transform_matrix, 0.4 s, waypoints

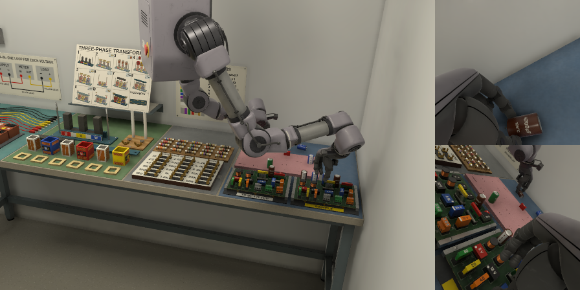R 506 -203 111, 0 4 -100, 8 100 4, 35, tips 15 22 124, 23 72 125, 5 72 125, -11 40 66, -27 37 60. L 528 325 3, 11 -18 -98, -51 -85 10, 8, tips 14 -31 124, 22 -65 125, 5 -43 70, -11 -40 62, -27 -37 56. Base. Camera -285 -1361 844, 29 86 -42, 95 -30 3
right matrix: -0.997 0.077 -0.004 0.506 0.077 0.996 0.044 -0.203 0.007 0.044 -0.999 0.111; gripper: 0.035; thumb: 0.015 0.022 0.124; index: 0.023 0.072 0.125; middle: 0.005 0.072 0.125; ring: -0.011 0.040 0.066; little: -0.027 0.037 0.060
left matrix: 0.853 -0.511 0.105 0.528 -0.488 -0.853 -0.183 0.325 0.183 0.105 -0.977 0.003; gripper: 0.008; thumb: 0.014 -0.031 0.124; index: 0.022 -0.065 0.125; middle: 0.005 -0.043 0.070; ring: -0.011 -0.040 0.062; little: -0.027 -0.037 0.056
base: 0.000 0.000 0.000

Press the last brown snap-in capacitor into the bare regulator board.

right matrix: -0.997 0.071 -0.002 0.506 0.071 0.996 0.047 -0.202 0.005 0.047 -0.999 0.111; gripper: 0.037; thumb: 0.015 0.020 0.124; index: 0.023 0.074 0.125; middle: 0.005 0.074 0.125; ring: -0.012 0.041 0.065; little: -0.027 0.037 0.059
left matrix: 0.847 -0.519 0.113 0.528 -0.497 -0.850 -0.175 0.325 0.186 0.092 -0.978 0.005; gripper: 0.000; thumb: 0.016 -0.041 0.121; index: 0.021 -0.055 0.122; middle: 0.005 -0.043 0.066; ring: -0.011 -0.041 0.057; little: -0.027 -0.038 0.053
